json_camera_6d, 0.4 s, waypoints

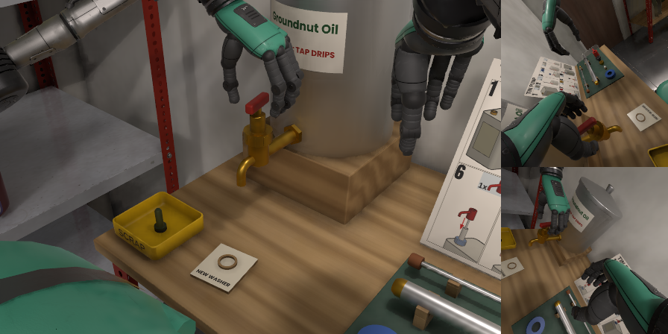R 163 -45 543, 2 84 54, 20 -53 83, 54, tips 14 12 125, 21 81 125, 4 82 125, -13 82 122, -28 84 110. L 8 -95 746, 3 84 55, -83 -29 48, 59, tips 16 -9 124, 21 -83 125, 4 -83 125, -12 -83 122, -28 -85 110. Camera 554, -2 -84 -54
{"right": {"position": [0.163, -0.045, 0.543], "rotation": [-0.980, -0.090, 0.176, 0.197, -0.528, 0.826], "gripper": 0.054, "thumb": [0.014, 0.012, 0.125], "index": [0.021, 0.081, 0.125], "middle": [0.004, 0.082, 0.125], "ring": [-0.013, 0.082, 0.122], "little": [-0.028, 0.084, 0.110]}, "left": {"position": [0.008, -0.095, 0.746], "rotation": [-0.561, 0.464, -0.686, -0.827, -0.288, 0.482], "gripper": 0.059, "thumb": [0.016, -0.009, 0.124], "index": [0.021, -0.083, 0.125], "middle": [0.004, -0.083, 0.125], "ring": [-0.012, -0.083, 0.122], "little": [-0.028, -0.085, 0.110]}}

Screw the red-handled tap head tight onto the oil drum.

{"right": {"position": [0.163, -0.045, 0.544], "rotation": [-0.980, -0.090, 0.176, 0.197, -0.528, 0.826], "gripper": 0.054, "thumb": [0.015, 0.012, 0.125], "index": [0.021, 0.082, 0.125], "middle": [0.004, 0.081, 0.125], "ring": [-0.013, 0.082, 0.122], "little": [-0.028, 0.084, 0.110]}, "left": {"position": [0.014, -0.100, 0.746], "rotation": [-0.561, 0.462, -0.687, -0.828, -0.288, 0.482], "gripper": 0.058, "thumb": [0.015, -0.010, 0.124], "index": [0.021, -0.084, 0.125], "middle": [0.004, -0.083, 0.125], "ring": [-0.012, -0.084, 0.122], "little": [-0.028, -0.085, 0.110]}}
